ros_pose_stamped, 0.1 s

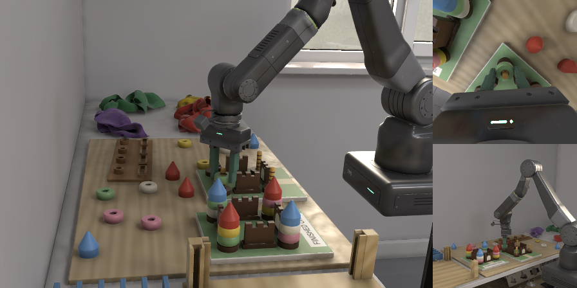R 554 59 891, 0 0 -100, 71 -71 0, 40. Base. Camera 796 1190 1339, -18 -93 -31, -98 18 4
pose: {position: {x: 0.5540, y: 0.0589, z: 0.8907}, orientation: {x: -0.924, y: -0.383, z: 0.000, w: 0.001}}
gripper: {position: 0.0404}
base: {forward: 0.0000, left: 0.0000, turn_left: 0.000}

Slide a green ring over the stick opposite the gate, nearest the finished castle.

pose: {position: {x: 0.5546, y: 0.0592, z: 0.8748}, orientation: {x: -0.924, y: -0.383, z: -0.001, w: 0.001}}
gripper: {position: 0.0390}
